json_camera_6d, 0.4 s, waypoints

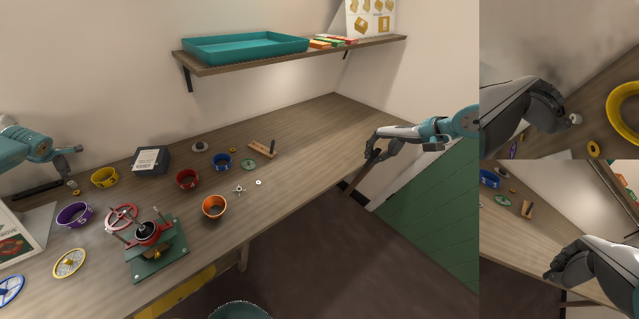R 424 -9 506, 0 71 71, -28 -68 68, 7, tips 15 34 124, 24 56 126, 7 56 125. L -649 52 595, -14 80 58, 71 49 -50, 33, tips 15 -23 125, 24 -70 125, 7 -71 125. Base. Head 0 45. Camera 524, 0 -71 -71
{"right": {"position": [0.424, -0.009, 0.506], "rotation": [-0.961, 0.193, -0.197, -0.276, -0.681, 0.678], "gripper": 0.007, "thumb": [0.015, 0.034, 0.124], "index": [0.024, 0.056, 0.126], "middle": [0.007, 0.056, 0.125]}, "left": {"position": [-0.649, 0.052, 0.595], "rotation": [0.687, -0.344, 0.640, 0.712, 0.494, -0.499], "gripper": 0.033, "thumb": [0.015, -0.023, 0.125], "index": [0.024, -0.070, 0.125], "middle": [0.007, -0.071, 0.125]}, "base": [0.000, 0.000, 0.000], "head": [0.001, 0.785]}

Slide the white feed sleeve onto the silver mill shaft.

{"right": {"position": [0.424, -0.009, 0.506], "rotation": [-0.961, 0.193, -0.197, -0.276, -0.681, 0.678], "gripper": 0.000, "thumb": [0.016, 0.043, 0.122], "index": [0.023, 0.050, 0.124], "middle": [0.006, 0.052, 0.124]}, "left": {"position": [-0.655, 0.088, 0.619], "rotation": [0.693, -0.345, 0.633, 0.706, 0.503, -0.498], "gripper": 0.033, "thumb": [0.016, -0.023, 0.125], "index": [0.024, -0.070, 0.125], "middle": [0.007, -0.070, 0.125]}, "base": [0.000, 0.000, 0.000], "head": [0.001, 0.785]}
